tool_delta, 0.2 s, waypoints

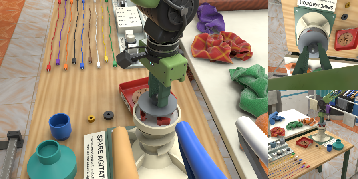R 58 460 517, 0 100 0, -50 0 87, 27. Camera 665, 1 64 77, 100 -1 0

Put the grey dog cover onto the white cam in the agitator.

R500500512500500500496
